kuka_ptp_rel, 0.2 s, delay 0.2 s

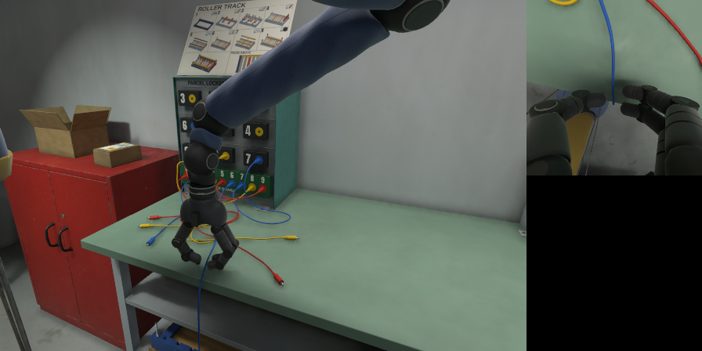R joints 84 41 -125 125 -59 -24 -114, 485 -213 27, -3 0 -100, 20 -98 0, 22, tips 0 -23 159, 15 21 160, -15 21 160. Torso joints 854. Base. Camera -42 -608 464, 86 40 -31, 42 -91 1

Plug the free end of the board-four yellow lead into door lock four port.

PTP_REL {A1 -0.59, A2 -0.11, A3 -0.13, A4 -0.48, A5 0.34, A6 -0.24, A7 -0.89}
GRIP(20.0)
SET_thumb({thumb_x 0.0, thumb_y 1.8, thumb_z -0.1})
SET_index({index_x 0.0, index_y -2.2, index_z 0.1})
SET_middle({middle_x 0.0, middle_y -1.9, middle_z 0.0})
